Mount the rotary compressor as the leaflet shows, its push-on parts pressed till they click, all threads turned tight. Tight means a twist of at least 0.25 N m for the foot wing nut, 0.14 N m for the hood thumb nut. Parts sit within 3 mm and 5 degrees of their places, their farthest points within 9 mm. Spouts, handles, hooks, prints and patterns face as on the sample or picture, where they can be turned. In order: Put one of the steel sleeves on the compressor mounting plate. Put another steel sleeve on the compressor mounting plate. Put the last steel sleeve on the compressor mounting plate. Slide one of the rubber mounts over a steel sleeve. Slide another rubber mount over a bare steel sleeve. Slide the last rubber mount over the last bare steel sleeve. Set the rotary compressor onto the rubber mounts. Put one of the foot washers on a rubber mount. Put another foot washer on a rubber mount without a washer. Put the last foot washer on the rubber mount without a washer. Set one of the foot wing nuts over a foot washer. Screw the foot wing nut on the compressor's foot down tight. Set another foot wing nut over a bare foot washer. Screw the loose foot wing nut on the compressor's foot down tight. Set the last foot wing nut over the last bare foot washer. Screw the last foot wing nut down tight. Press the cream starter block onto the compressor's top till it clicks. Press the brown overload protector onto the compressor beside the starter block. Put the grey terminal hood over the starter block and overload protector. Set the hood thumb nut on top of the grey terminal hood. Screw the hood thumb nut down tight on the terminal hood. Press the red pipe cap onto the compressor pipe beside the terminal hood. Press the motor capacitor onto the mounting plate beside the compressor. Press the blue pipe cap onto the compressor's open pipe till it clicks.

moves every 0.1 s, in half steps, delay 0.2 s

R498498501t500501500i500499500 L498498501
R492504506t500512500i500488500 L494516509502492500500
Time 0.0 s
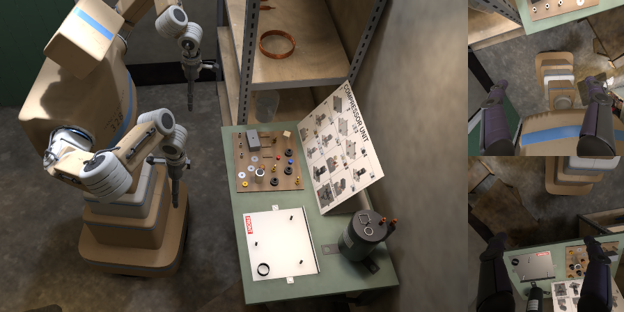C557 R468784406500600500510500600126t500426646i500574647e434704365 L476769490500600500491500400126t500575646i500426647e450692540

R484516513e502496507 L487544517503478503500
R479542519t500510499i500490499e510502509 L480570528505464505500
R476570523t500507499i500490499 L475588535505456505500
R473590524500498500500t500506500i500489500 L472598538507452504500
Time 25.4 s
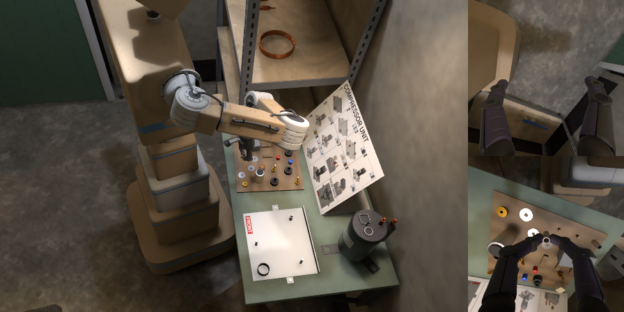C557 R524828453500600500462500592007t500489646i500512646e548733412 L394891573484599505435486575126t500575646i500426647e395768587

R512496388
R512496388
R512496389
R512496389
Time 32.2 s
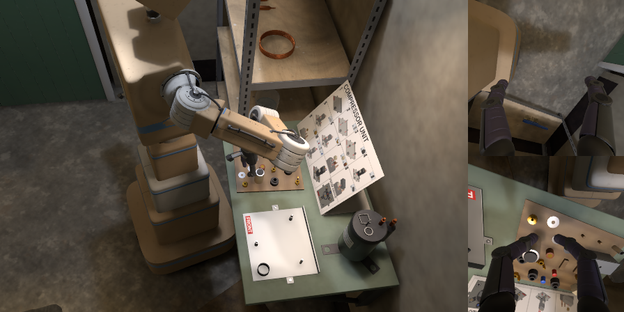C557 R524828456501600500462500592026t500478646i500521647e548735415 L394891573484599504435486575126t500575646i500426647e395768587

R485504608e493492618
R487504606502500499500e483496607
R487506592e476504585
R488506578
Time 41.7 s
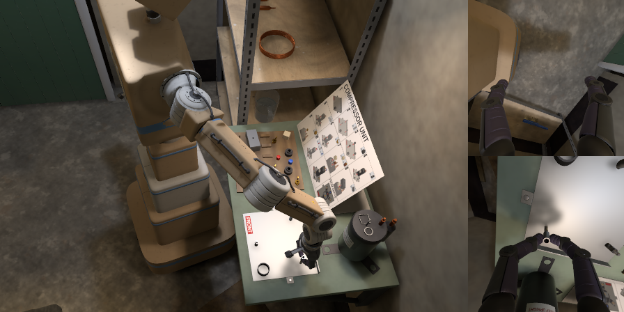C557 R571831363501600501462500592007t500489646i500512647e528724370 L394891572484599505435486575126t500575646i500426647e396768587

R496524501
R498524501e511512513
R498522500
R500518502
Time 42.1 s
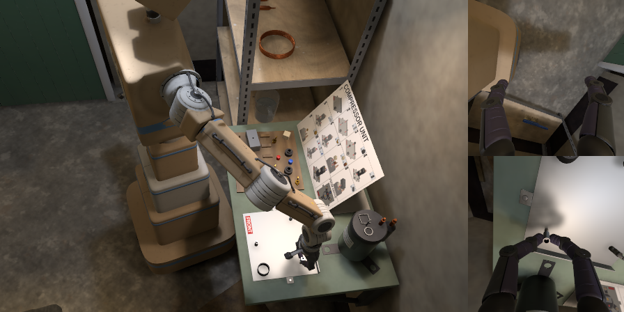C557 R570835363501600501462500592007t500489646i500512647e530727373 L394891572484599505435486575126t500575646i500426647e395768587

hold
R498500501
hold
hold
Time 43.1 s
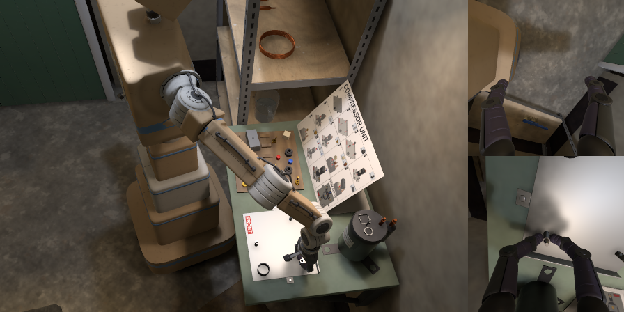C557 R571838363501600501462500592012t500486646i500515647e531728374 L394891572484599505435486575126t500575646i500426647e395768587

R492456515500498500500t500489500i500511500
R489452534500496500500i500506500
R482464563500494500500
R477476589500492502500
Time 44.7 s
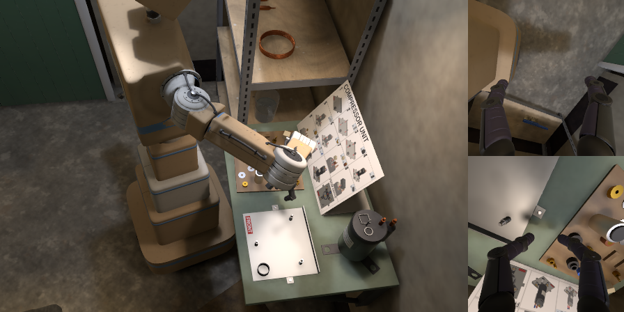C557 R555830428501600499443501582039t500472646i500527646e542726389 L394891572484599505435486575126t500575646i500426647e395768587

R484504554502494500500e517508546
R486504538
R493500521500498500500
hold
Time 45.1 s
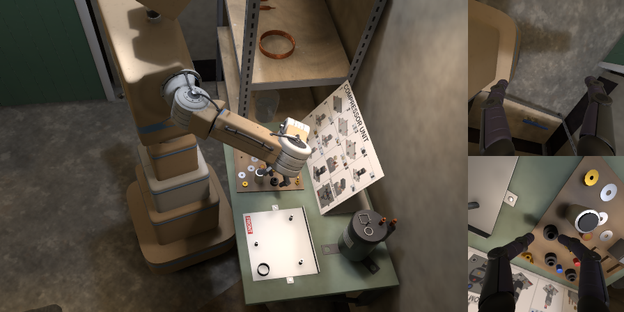C557 R552831440500600500440500580039t500472646i500527646e546728398 L394891573484599505435486575126t500575646i500426647e395768587

hold
hold
R499498498
hold
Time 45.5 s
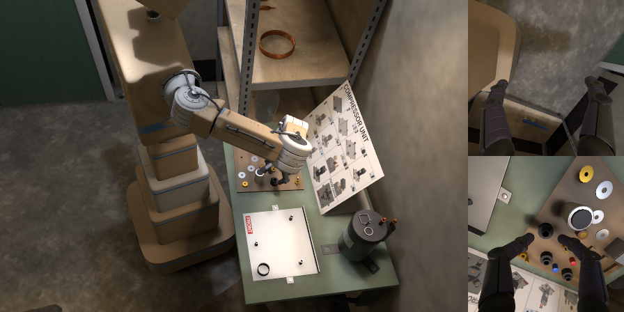C557 R552831441500600500439500579039t500472646i500527646e546728399 L394891572484599505435486575126t500575646i500426647e395768587

R499500496
hold
R499498498
hold
hold
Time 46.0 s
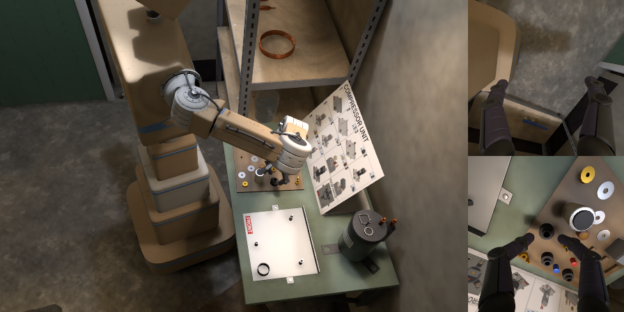C557 R552832441500600500439500579039t500472646i500527646e546728399 L394891572484599505435486575126t500575646i500426647e395768587

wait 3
R500508500
R501520502
R500526502
R500526500
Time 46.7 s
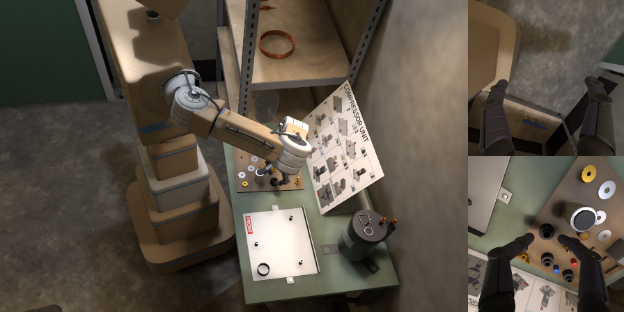C557 R552835441500600500439500579039t500472646i500527646e546730400 L394891572484599505435486575126t500575646i500426647e395768587

R498522500
R498516500
hold
R499500498
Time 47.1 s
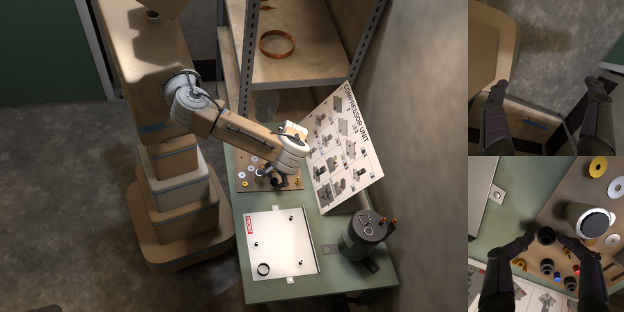C557 R552839441500600500439500579039t500472646i500527646e546733401 L394891573484599505435486575126t500575646i500426647e395768587

hold
hold
Rt500506500i500496500
hold
Rt500506499i500496500
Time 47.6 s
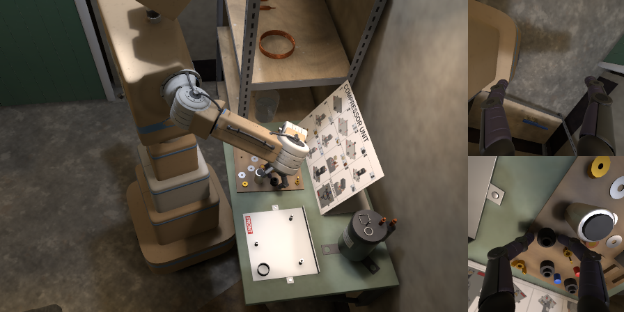C557 R552839441500600500439500579039t500472646i500527646e546733401 L394891573484599505435486575126t500575646i500426647e395768587

Rt500506499i500496500
Rt500505500i500496500
Rt500501500i500497500
Rt500505498i500490497
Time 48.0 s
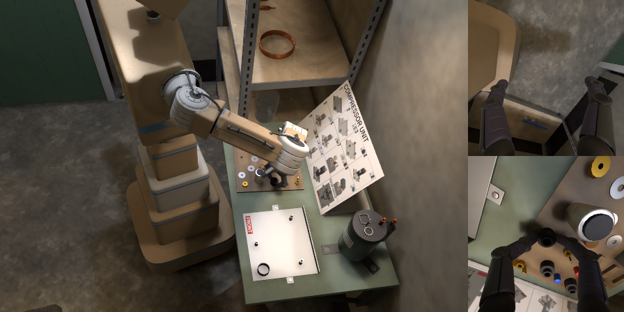C557 R552839441500600500439500579027t500480646i500524647e546733401 L394891572484599505435486575126t500575646i500426647e395768587

Rt500510496i500483494
R498496500t500512495i500481493
R498486500t500513495i500481493
R501472496
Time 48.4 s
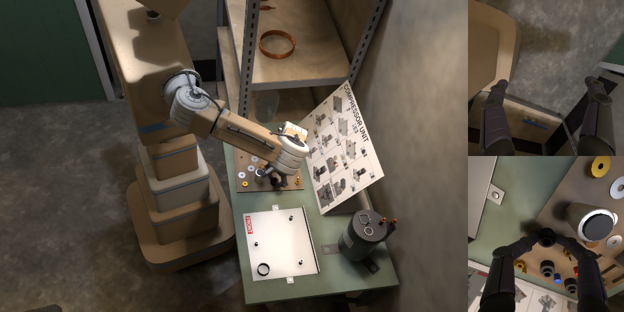C557 R552839441500600500439500579024t500481646i500521646e546733401 L394891573484599505435486575126t500575646i500426647e395768587

R504460483
R511452464
R521456433
R530466408
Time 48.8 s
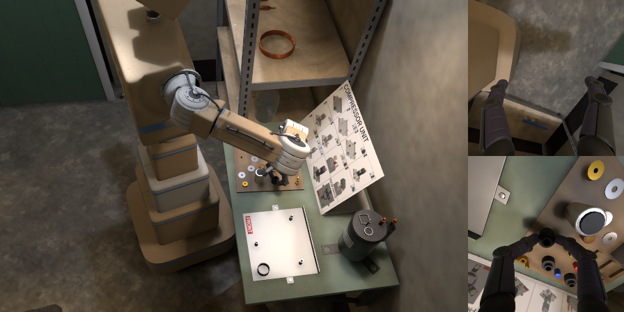C557 R553833439501600500439500579021t500482645i500520646e545728396 L394891573484599504435486575126t500575646i500426647e395768587

R534470397e470468432
R533472403e471466443
R528474414
R523478427
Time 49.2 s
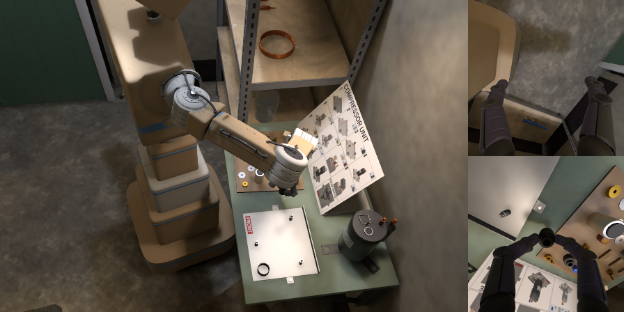C557 R560826420500600500439500579021t500482645i500520646e539721382 L394891572484599505435486575126t500575646i500426647e395768587

R519484443
R515486456
R506492475
hold
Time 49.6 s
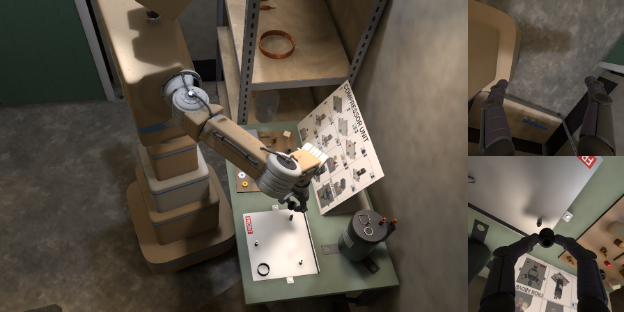C557 R565822406500600500439500579021t500482645i500519646e534718375 L394891572484599505435486575126t500575646i500426647e395768587

hold
R498496501
hold
hold
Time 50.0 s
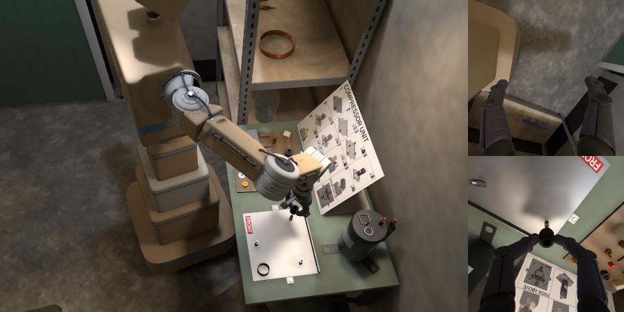C557 R565822403500600500439500579021t500482645i500519646e534718375 L394891572484599505435486575126t500575646i500426647e395768587

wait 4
R498496501
hold
hold
R500498502
hold
hold
hold
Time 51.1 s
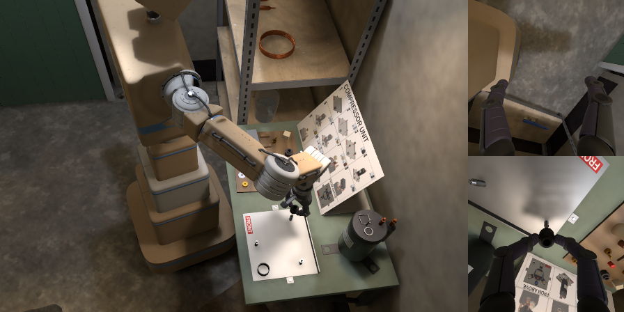C557 R566822404500600500439500579021t500482645i500519646e534718375 L394891572484599505435486575126t500575646i500426647e395768587

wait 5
R496514499
R496530499
R496542499
R498542500
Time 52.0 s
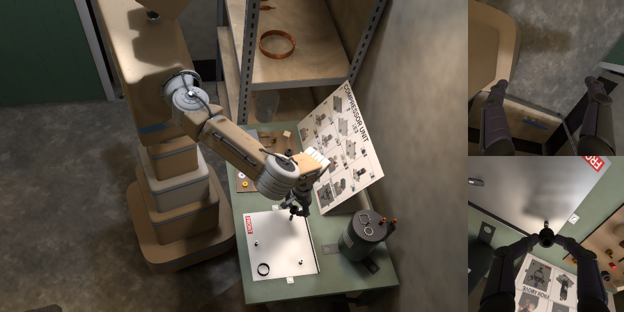C557 R565826404500600500439500579021t500482645i500519646e535720376 L394891572484599505435486575126t500575646i500426647e395768587

R498532500
R496520499
R496512501
R498508500
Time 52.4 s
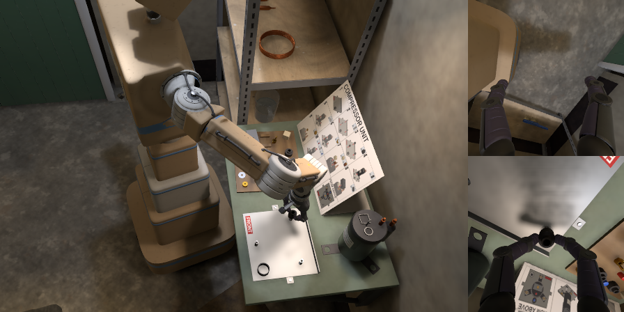C557 R565833404500600500439500579021t500482645i500519646e536724378 L394891572484599505435486575126t500575646i500426647e395768587

R500506500
R498504500
R498502501
hold
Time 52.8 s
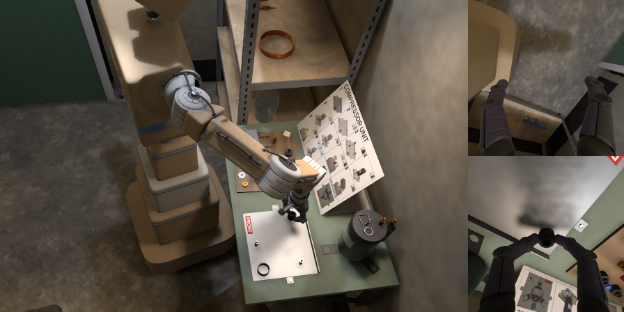C557 R565835404500600500439500579022t500481645i500520646e536725379 L394891572484599505435486575126t500575646i500426647e395768587

R498498500
hold
R498500500t500517494i500476491
R498510500t500529486i500460478
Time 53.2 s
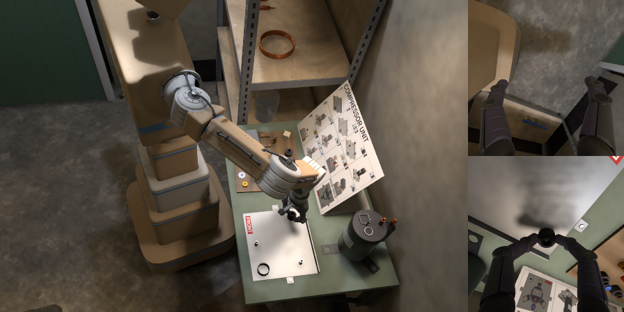C557 R565835404500600500439500579023t500481645i500521646e536725379 L394891572484599505435486575126t500575646i500426647e395768587

R498520500t500538476i500449463
R498526500i500448463
R496526501i500448462
R496524501
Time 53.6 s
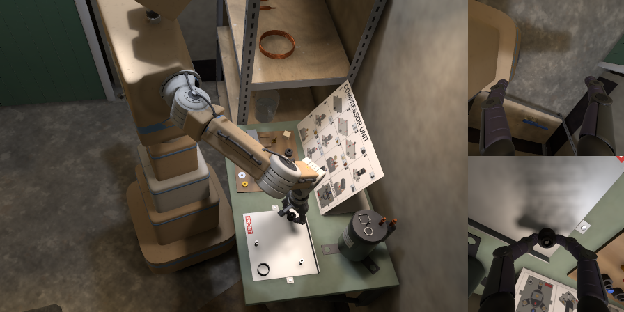C557 R565838404500600500439500579022t500483645i500521645e537727381 L394891572484599505435486575126t500575646i500426647e395768587

R496522501
R496520501
R496520501
R496522499
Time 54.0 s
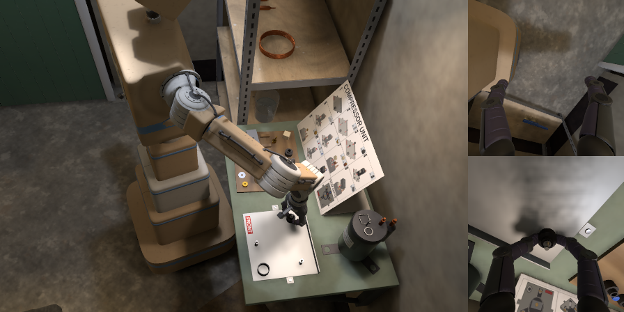C557 R565841404501600500439501579022t500482644i500521645e537729382 L394891573484599505435486575126t500575646i500426647e395768587

R498518500i500449464
R498508500
R496498499
R496498499
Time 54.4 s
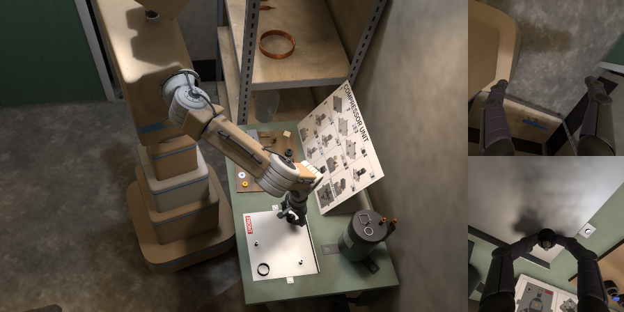C557 R565841404501600500439501579022t500482644i500520645e537729382 L394891573484599504435486575126t500575646i500426647e395768587

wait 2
R498498501t500529485i500458476
Rt500511496i500484495
R498496500t500499500i500501500
R498492500t500497500i500503500
R498482500t500497500i500503500
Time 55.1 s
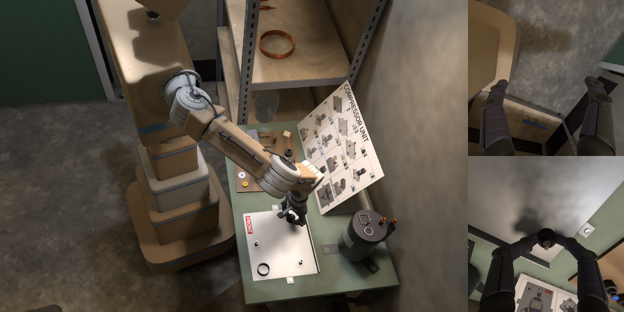C557 R565841404500600500439500579025t500480645i500522645e537729381 L394891572484599505435486575126t500575646i500426647e395768587

R498468501
R498458501e499472489
R500454508500502500500t500497500i500501500
R499460535500506500500t500496501i500502501
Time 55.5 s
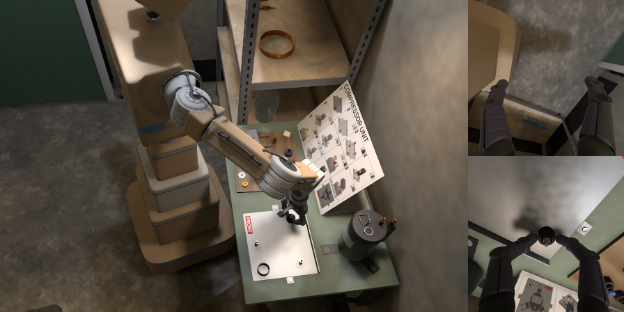C557 R565835404501600500439500579031t500477645i500525646e536725379 L394891572484599505435486575126t500575646i500426647e395768587

R500470564500510500500t500496501
R501484587500514502500i500502501
R499496599500516502500
R500500603500516500500
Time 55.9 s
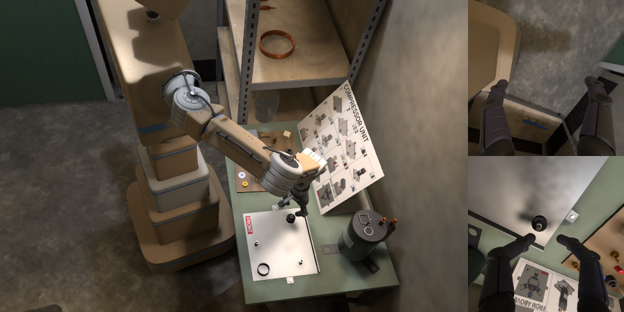C557 R566830413501600500443500582036t500473646i500526646e540723384 L394891572484599505435486575126t500575646i500426647e395768587

R501500601500514500500t500499500
R500502595500514500500
R501502587500512500500
R499502576500510500500e516508566
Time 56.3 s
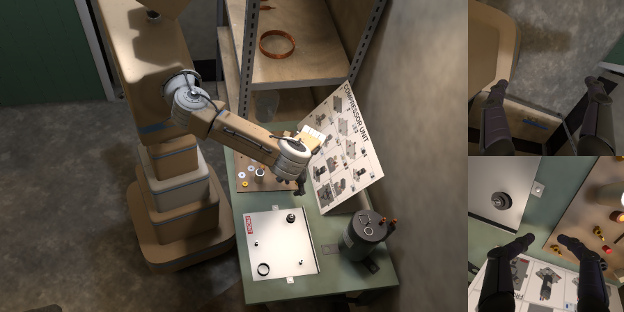C557 R566830437500600499454500589038t500472646i500527647e546727399 L394891573484599505435486575126t500575646i500426647e395768587

R500502566502510500500e512506559
R501502552502508499500
R500502539500506498500
R499500520
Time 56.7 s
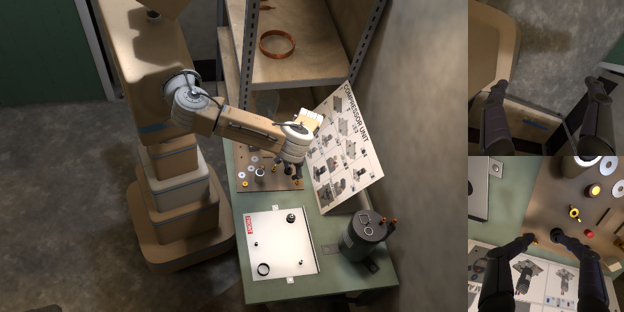C557 R566831450499600500460500592038t500472646i500527647e549729411 L394891573484599504435486575126t500575646i500426647e395768587

hold
hold
hold
hold
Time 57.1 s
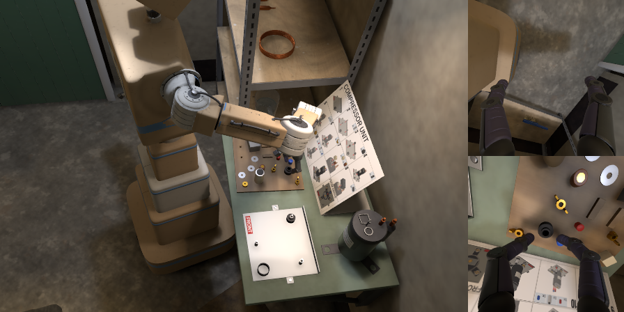C557 R567831454500600500462500592038t500472646i500527647e549730414 L394891573484599504435486575126t500575646i500426647e395768587

hold
R499498498
R499498496
hold
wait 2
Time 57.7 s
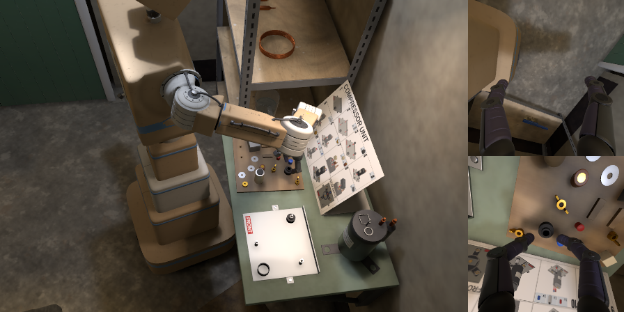C557 R567831454500600500462500592038t500472646i500527647e549730414 L394891573484599504435486575126t500575646i500426647e395768587

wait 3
R498510500
R498520500
R498526500
R500526500
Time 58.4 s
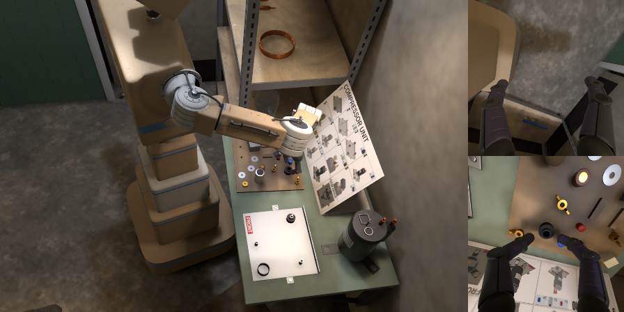C557 R566834454500600500462500592038t500472646i500527647e549731415 L394891573484599505435486575126t500575646i500426647e395768587

R498522500
R499514498
R499506498
hold
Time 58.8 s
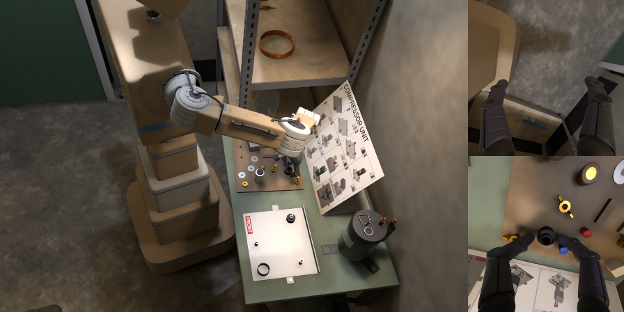C557 R567839454500600500462500592038t500472646i500527647e548735416 L394891573484599504435486575126t500575646i500426647e395768587

R498498500
R498498500
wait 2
Rt500504500i500495500
hold
Rt500504500i500495500
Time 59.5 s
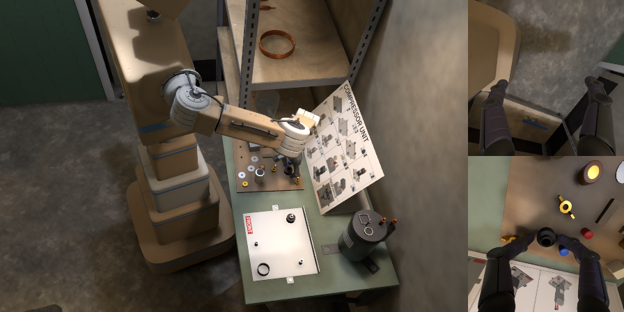C557 R567839454500600500462500592036t500473646i500526647e548735416 L394891573484599504435486575126t500575646i500426647e395768587

Rt500504500i500495500
Rt500504500i500495500
Rt500499500i500499500
Rt500504498i500492497
Rt500509497i500485494
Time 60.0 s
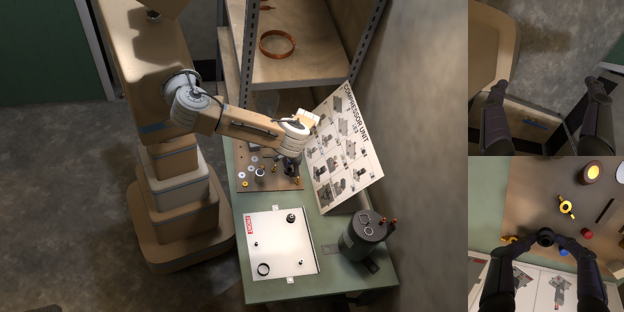C557 R567839454500600500462500592027t500477646i500521647e548735416 L394891573484599504435486575126t500575646i500426647e395768587

Rt500513496i500481493
Rt500513496
R498492500t500513496
R499480498
R500466485
